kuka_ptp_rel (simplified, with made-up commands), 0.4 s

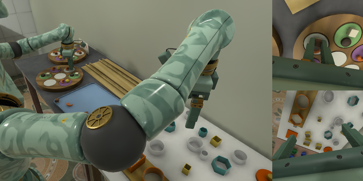R joints 155 62 -125 79 -120 135 -167, 497 -470 295, -1 0 -100, 77 64 0, 110. L joints 65 49 -40 97 122 -141 -129, 535 337 48, -1 -1 -100, -60 -80 1, 15. Torso joints 216. Base. Camera 117 -653 634, 56 57 -59, 74 -67 5

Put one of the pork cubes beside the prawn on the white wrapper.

L: PTP_REL {A1 -0.21, A2 -0.16, A3 0.10, A4 -0.22, A5 -0.36, A6 0.12, A7 -0.27}
L: GRIP(21.3)
